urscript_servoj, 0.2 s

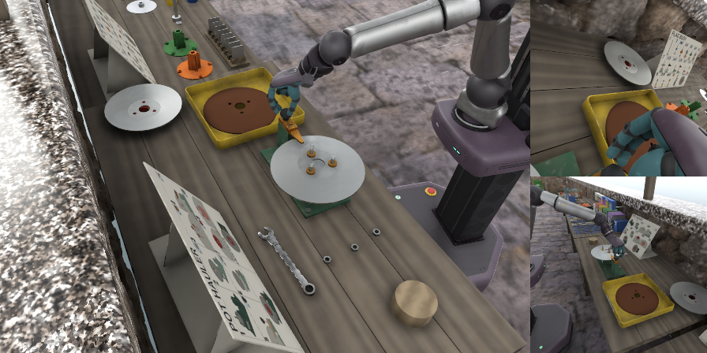R joints -20 30 -26 82 -13 41 46, 656 -40 943, 2 0 -100, 79 -61 1, 19, tips 14 27 126, 23 61 125, 7 60 125, -10 40 66, -21 39 60. Torso joints 537. Base. Camera 916 858 1674, -16 -66 -73, -98 22 1
servoj([-0.3472, 0.5160, -0.4594, 1.4237, -0.2320, 0.7113, 0.7962])
rq_move(206)
set_thumb([0.014, 0.027, 0.126])
set_index([0.023, 0.061, 0.125])
set_middle([0.007, 0.060, 0.125])
set_ring([-0.010, 0.040, 0.066])
set_little([-0.021, 0.039, 0.060])
set_torso([0.537])
set_base([0.000, 0.000, 0.0000])

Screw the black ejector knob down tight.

servoj([-0.3479, 0.5206, -0.4616, 1.4247, -0.2342, 0.7021, 0.8007])
rq_move(194)
set_thumb([0.020, 0.029, 0.123])
set_index([0.023, 0.073, 0.125])
set_middle([0.007, 0.073, 0.125])
